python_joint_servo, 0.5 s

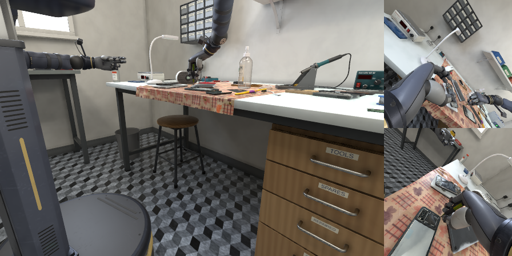R joints 88 34 -129 68 -11 39 81, 583 -162 817, 3 14 -99, 14 98 14, 3, tips 15 37 124, 24 57 125, 5 55 124, -10 43 56, -22 42 51. L joints -17 27 7 103 120 -36 -3, 470 229 905, 29 -96 0, -96 -29 0, 35, tips 15 -22 124, 24 -72 125, 6 -72 125, -10 -40 66, -22 -39 59. Torso joints 703. Base. Camera -283 -670 856, 82 49 -29, 52 -86 0
right.servo_j([1.535, 0.595, -2.260, 1.189, -0.197, 0.676, 1.406])
right.gripper.move(0.003)
right.move_thumb(0.015, 0.037, 0.124)
right.move_index(0.024, 0.057, 0.125)
right.move_middle(0.005, 0.055, 0.124)
right.move_ring(-0.010, 0.043, 0.056)
right.move_little(-0.022, 0.042, 0.051)
left.servo_j([-0.289, 0.464, 0.121, 1.802, 2.091, -0.632, -0.052])
left.gripper.move(0.035)
left.move_thumb(0.015, -0.022, 0.124)
left.move_index(0.024, -0.072, 0.125)
left.move_middle(0.006, -0.072, 0.125)
left.move_ring(-0.010, -0.040, 0.066)
left.move_little(-0.022, -0.039, 0.059)
torso.move(0.703)
base.move(0.000, 0.000, 0.000)

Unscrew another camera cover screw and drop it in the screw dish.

right.servo_j([1.521, 0.590, -2.257, 1.174, -0.195, 0.680, 1.399])
right.gripper.move(0.022)
right.move_thumb(0.015, 0.028, 0.124)
right.move_index(0.023, 0.066, 0.125)
right.move_middle(0.006, 0.065, 0.125)
right.move_ring(-0.010, 0.041, 0.060)
right.move_little(-0.022, 0.041, 0.054)
left.servo_j([-0.286, 0.465, 0.118, 1.800, 2.089, -0.630, -0.051])
left.move_thumb(0.016, -0.022, 0.124)
left.move_index(0.024, -0.071, 0.125)
left.move_little(-0.021, -0.039, 0.059)
